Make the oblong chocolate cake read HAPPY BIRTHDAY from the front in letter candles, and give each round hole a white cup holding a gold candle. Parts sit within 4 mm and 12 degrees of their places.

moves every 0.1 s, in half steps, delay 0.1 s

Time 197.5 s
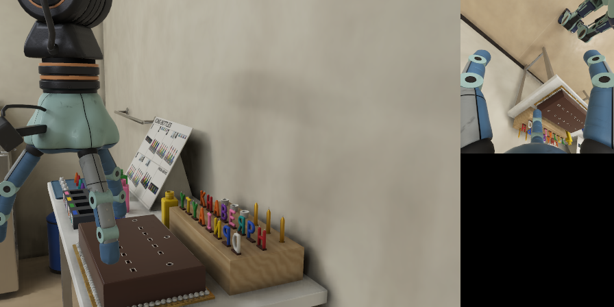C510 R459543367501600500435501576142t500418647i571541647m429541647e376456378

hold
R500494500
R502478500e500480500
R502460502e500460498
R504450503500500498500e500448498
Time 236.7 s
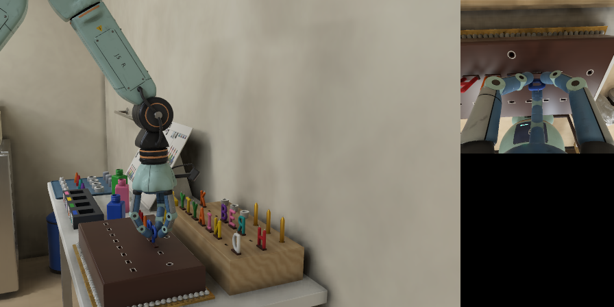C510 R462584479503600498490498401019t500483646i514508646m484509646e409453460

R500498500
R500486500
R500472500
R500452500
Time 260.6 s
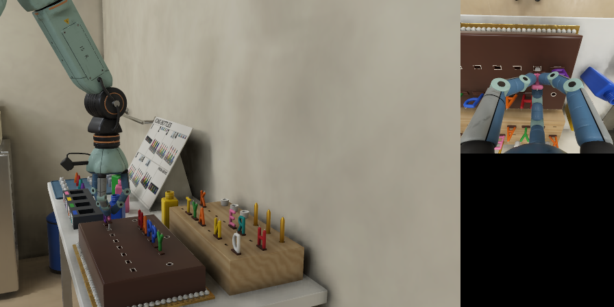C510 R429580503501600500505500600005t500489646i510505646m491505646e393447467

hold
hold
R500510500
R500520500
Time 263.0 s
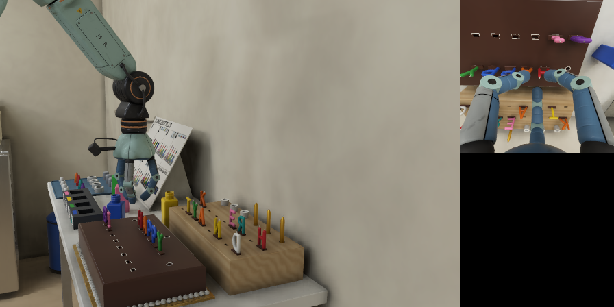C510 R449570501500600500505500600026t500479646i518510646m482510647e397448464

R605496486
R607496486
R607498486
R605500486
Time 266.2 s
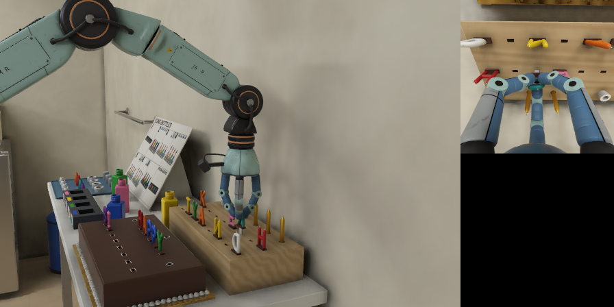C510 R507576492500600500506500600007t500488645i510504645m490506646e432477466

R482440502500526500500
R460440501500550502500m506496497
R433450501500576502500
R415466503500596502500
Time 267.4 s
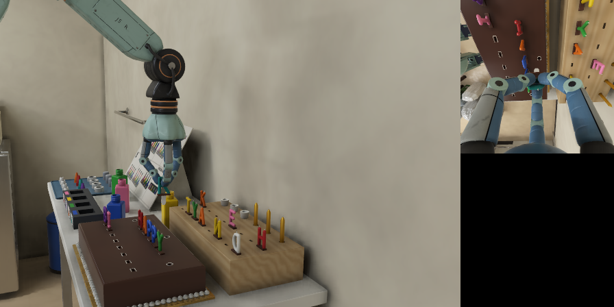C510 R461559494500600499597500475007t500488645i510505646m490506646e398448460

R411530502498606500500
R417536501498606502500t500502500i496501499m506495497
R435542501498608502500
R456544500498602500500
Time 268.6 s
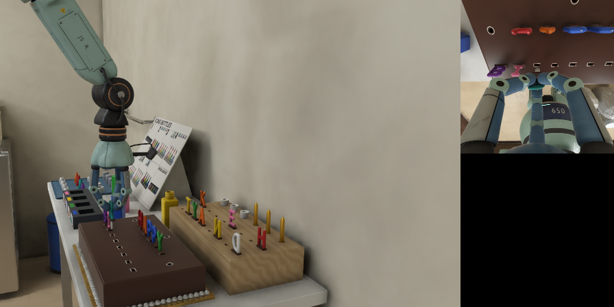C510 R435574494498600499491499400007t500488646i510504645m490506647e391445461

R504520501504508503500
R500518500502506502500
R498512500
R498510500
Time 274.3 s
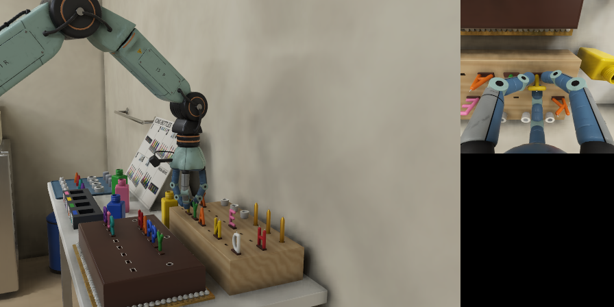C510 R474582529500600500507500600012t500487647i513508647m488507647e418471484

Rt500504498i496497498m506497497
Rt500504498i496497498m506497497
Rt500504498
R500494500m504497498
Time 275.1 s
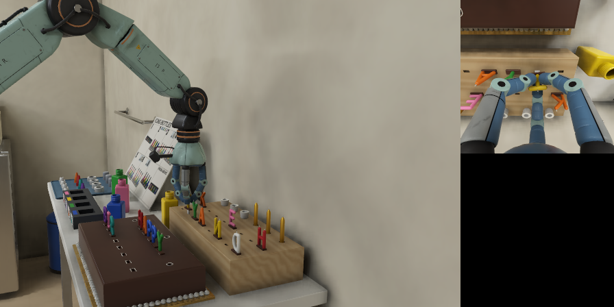C510 R474578529500600500507500600006t500490646i510506646m491506647e417470483

R497446496
R483442478
R463446457500502500500
R448454437i496498499m505496498
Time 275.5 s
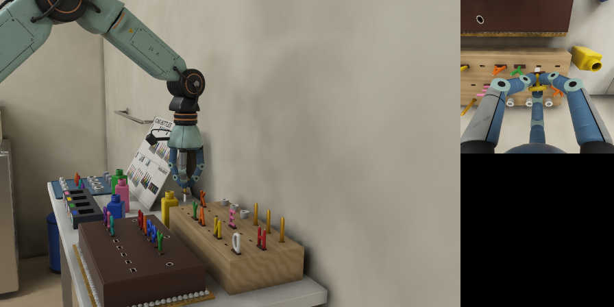C510 R471567526500600500507500600006t500490646i510506646m491506647e413464479

R438464423500504498500m505496497
R434476419t500504499i496498498
R433484416500504500500
R433496416500504500500
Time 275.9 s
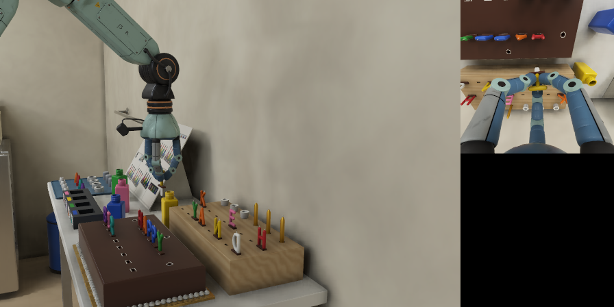C510 R458560509502600501510499600005t500490646i510506646m491505647e400450467

R433506416498504500500t500504498
R436522421498504500500i497498499m504496498
R441538428500504500500t500503499i498499499m504497498
R457552446500504500500
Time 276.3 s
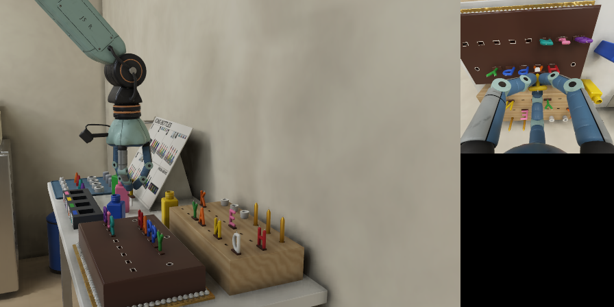C510 R443563491503600502513498599006t500490646i510506646m491505647e388443456

R472558466498504500500t500502499m504497498
R486550484498504500500i499499499m503497498
R495534495m502497499
R498518498t500501499i499500500m502498499
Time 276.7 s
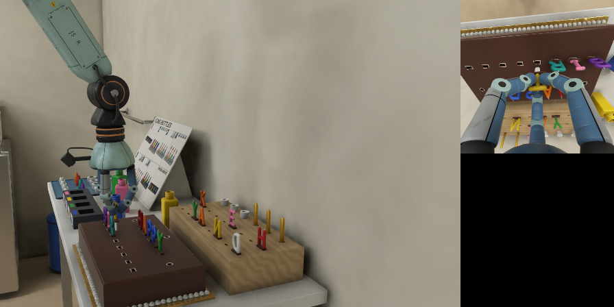C510 R438574485504600501516498599006t500490647i510506646m491506647e389443456

Rt500502499i498499499m503497498
Rt500503499i497498499m504497498
Rt500504498i496497498m505496497
R500502500502500498500m506496497
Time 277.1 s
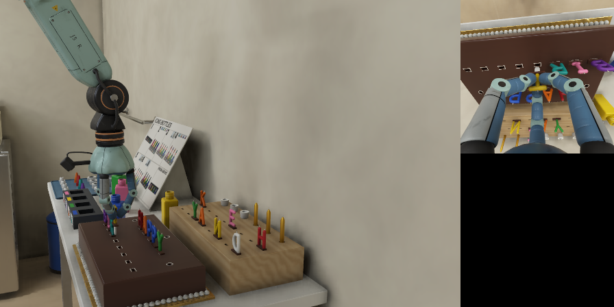C510 R438575485504600501516498599006t500489647i510506646m491505647e390444457

R500514500504500499500m505496497
R498524498504500499500i497498499
R502520498
R504512501i496498498
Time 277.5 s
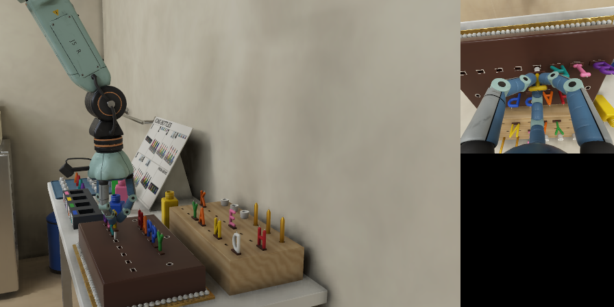C510 R438579484505600504516496599006t500490646i510506646m491505647e392444457

R502510500
R500510500
R500506500t500503499i498498499m504497498
R500502500
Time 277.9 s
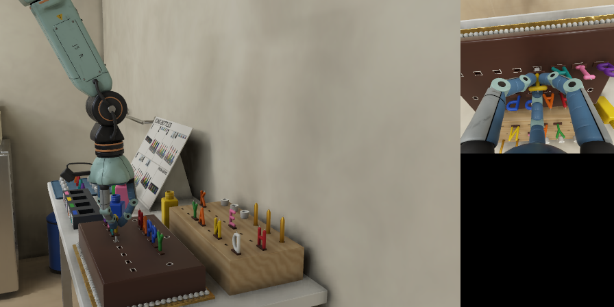C510 R438581485505600504516496599005t500490646i510506646m491505647e394445458

hold
hold
R500510500t500502499i499500499m503498498
R500520500m502498498
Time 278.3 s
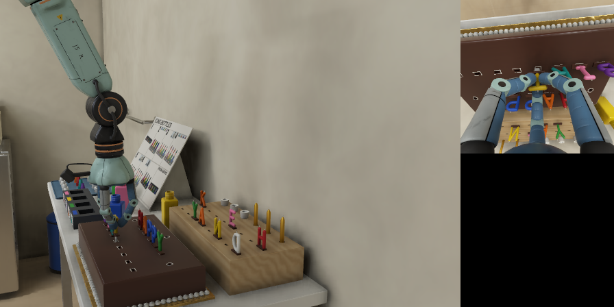C510 R438581485505600504516496599006t500489647i510506646m491505647e394446458

R500520500m501498499
R500516500t500501499i499500500m501499499
Rt500501500i500499500m501499500
Rt500499500i501500500m499500500
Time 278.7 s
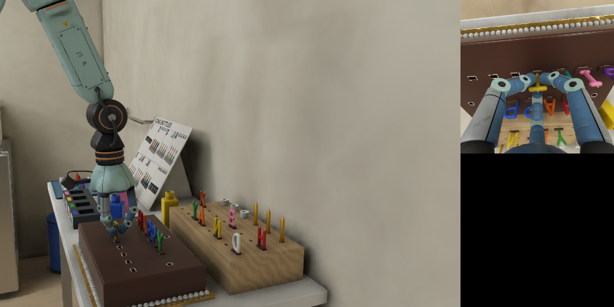C510 R438585485505600504516496599007t500489646i510506646m491505647e398447460

Rt500497500i503501500m497502500
Rt500494500i505503500m495503500
Rt500490500i509505500m491505500
Rt500492500i506503500m493504500
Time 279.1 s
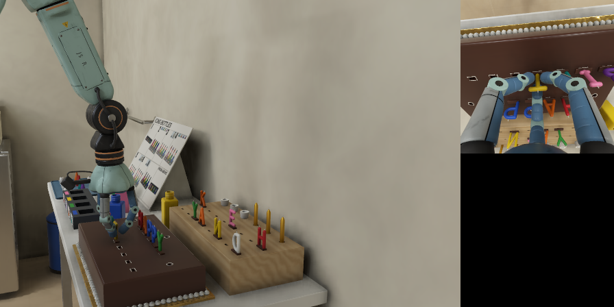C510 R438585485505600504516496599014t500485647i514508646m488507647e398447460

hold
Rt500499500
hold
R500498500
R500488500
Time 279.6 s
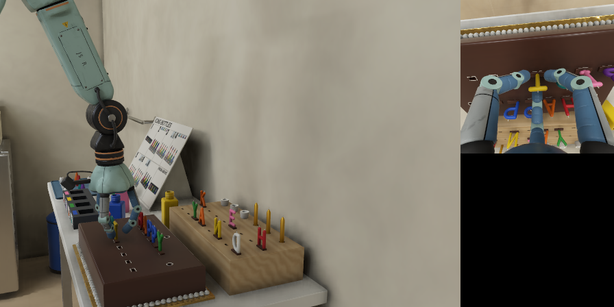C510 R438585485505600504516496599026t500479647i518510646m482511647e398447460

R500472500
R500452500
R506442499
R539454495
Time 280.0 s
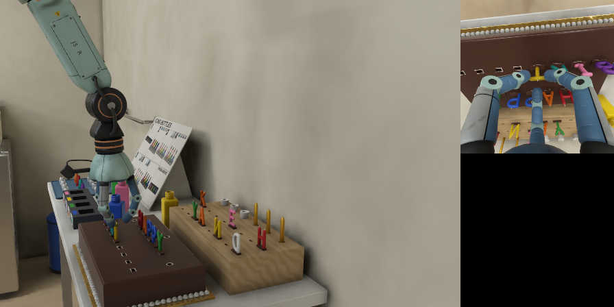C510 R438577485505600504516496599026t500479647i518510646m482511647e393445458

R574470490500498502500
R597482485
R605488484498498502500
R605492484498496502500
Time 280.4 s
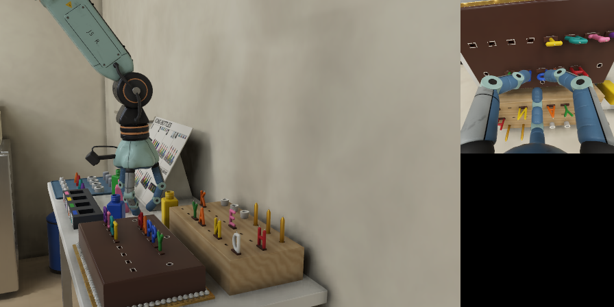C510 R455571482504600504515496599026t500479647i518510646m482511647e395445456

R607494482
R607494482498496500500
R609496482498496500500
R609498482498496500500
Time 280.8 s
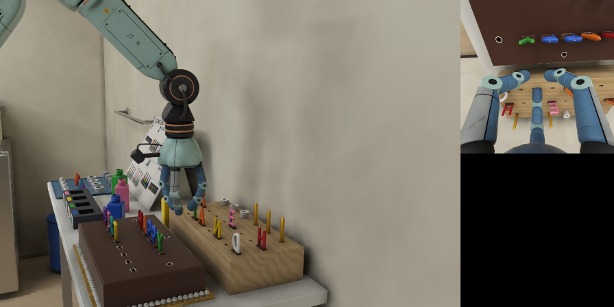C510 R478569478502600502511498599026t500479647i518510646m482511647e409453456

R609500482498496500500
R607502484
R605504484498498500500
R591508486498496500500
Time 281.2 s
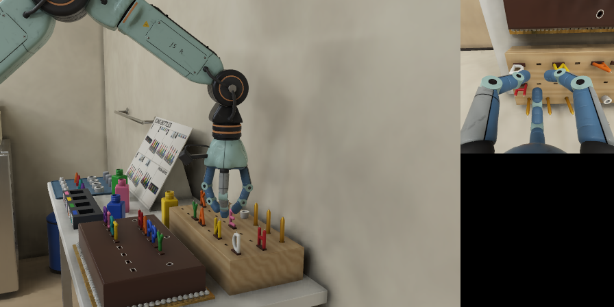C510 R502569474501600501509499600026t500479647i518510646m482511647e425465456

R574512488498496500500
R551516493
R529516496
R512510498
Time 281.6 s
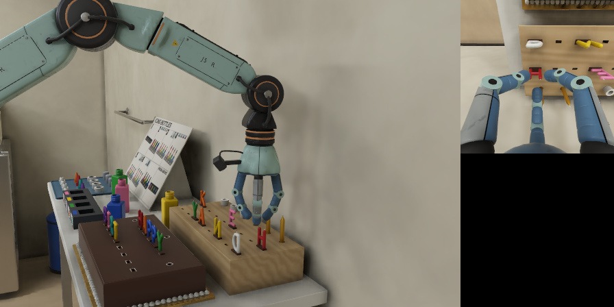C510 R516572472500600500507500600026t500479647i518510646m482511647e436478456

R504504499500500500500
hold
hold
R498510502
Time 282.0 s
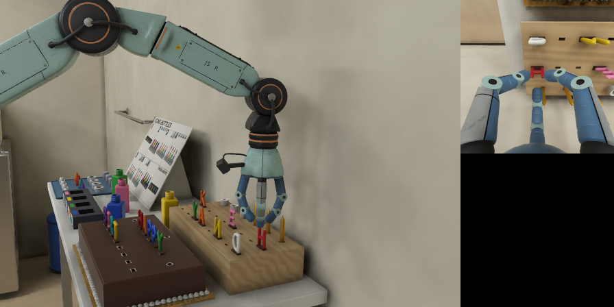C510 R517573471500600500507500600026t500479647i518510646m482511647e438480456

R498522502
R500530500
R500532500t500506500i495498500m505497500
R500526500t500503500i499500500m502499499
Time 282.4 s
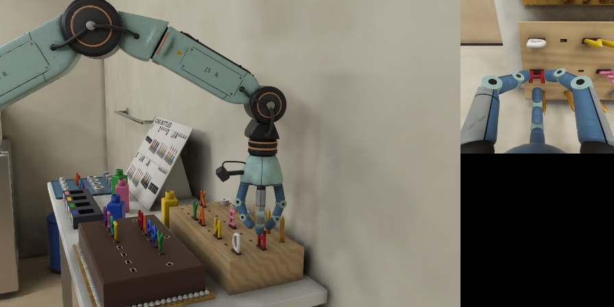C510 R517578471500600500507500600026t500479647i518510646m482511647e438481456

R500514500t500504498i495497498m506496497
R498506500t500505500i496498500m505497500
Ri497498501m503499501
R500500500t500503501i498499501m502499501
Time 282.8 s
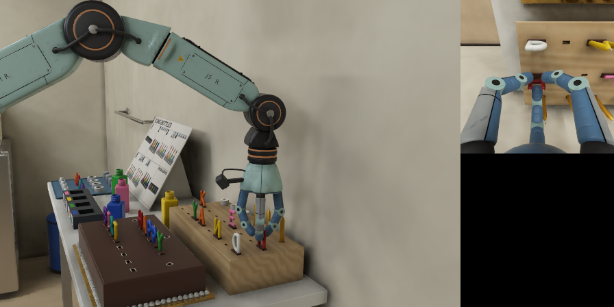C510 R517581471500600500507500600014t500485646i514508646m487507646e439483456

Rt500503500i497498500m503498500
Rt500501499i498499499m502499499
Rt500504498i495497497m506497497
R500494500t500504498i495497497
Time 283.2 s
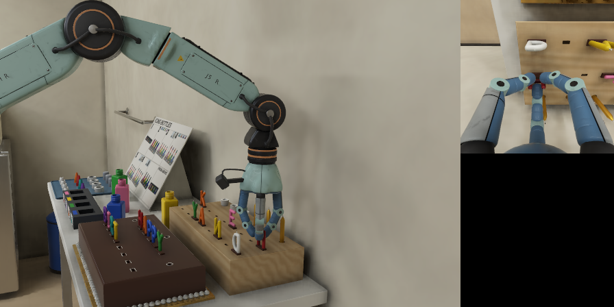C510 R517581471500600500507500600009t500488646i511506646m489506646e439483456

R500486500i496498498
R500476500
R500466500m504497498
R500456500
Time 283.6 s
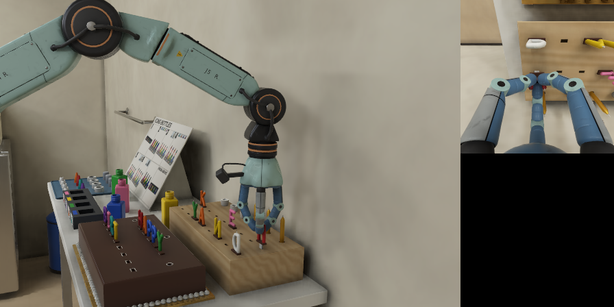C510 R517577471500600500507500600004t500490645i509504644m491506645e438482456

R496446499i499500500
R480438501500500498500t500501500m501499499
R457440502
R431452503503500496500m502499499
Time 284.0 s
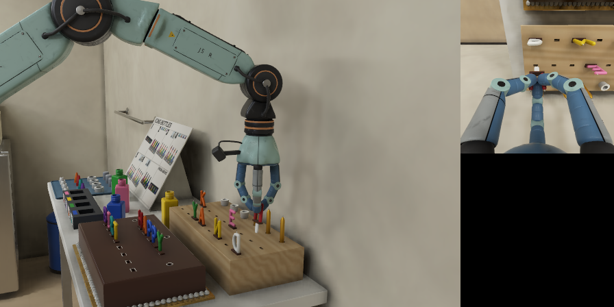C510 R514565472501600500507500600004t500491645i509504644m491506645e434475456

R411468502503500494500
R403480503503500494500
R398490505503500494500m503498499
R398498505503500496500t500502499i498499499m503497498
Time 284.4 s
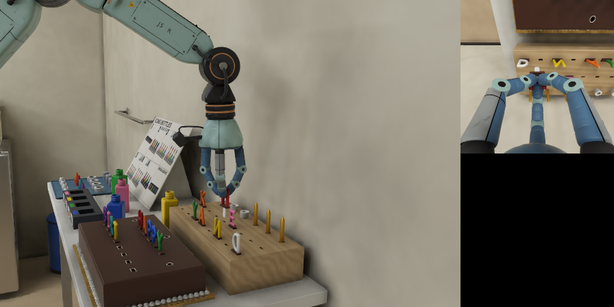C510 R495558472506600502507497600004t500491645i508504644m491506645e418458454

R398502505503500496500m504497498
R400508505503500496500
R399512503503500496500
R401518503505500495500
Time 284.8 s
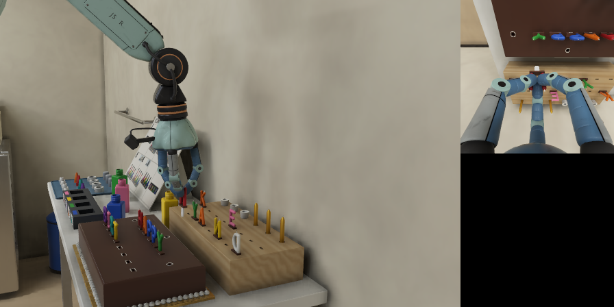C510 R473560473510599504507495600003t500491645i508504644m491505645e401447452

R402522505505500495500i499500500m503498499
R405528503503500496500m503498498
R413532502503498496500t500501500m503498499
R429536503503500494500t500502499m503498498
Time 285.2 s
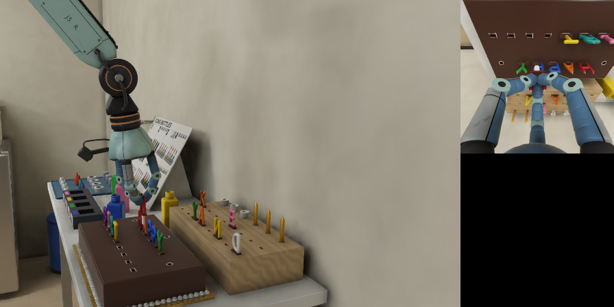C510 R452565474515599507507492599003t500491645i508504645m491506645e386441450

R445540501503500494500t500501500m503498499
R467534502m502498499
R484526500
R494514499500500500500
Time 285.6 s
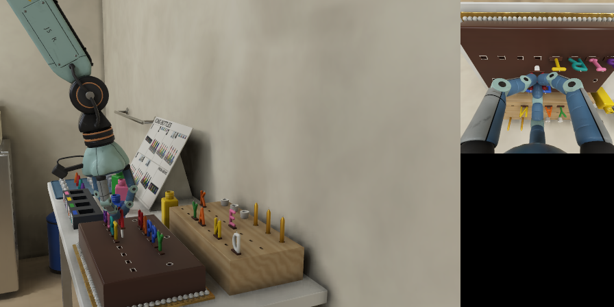C510 R442573475518598509506490599003t500491646i508504645m491506646e383441450

Rm503498498
hold
hold
R502512500501500506500
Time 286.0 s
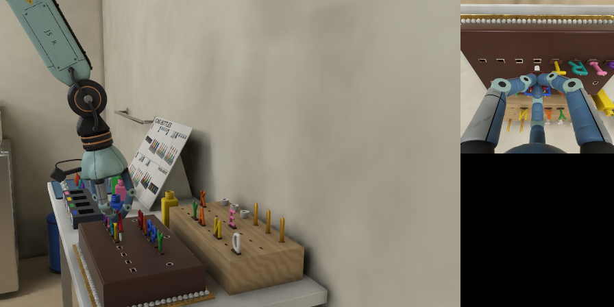C510 R441574475518598509506490599003t500491646i508504645m491505646e384441450

R502524500500500512500t500502499
R504522501499500510500
R504512501499500504500
R502508500
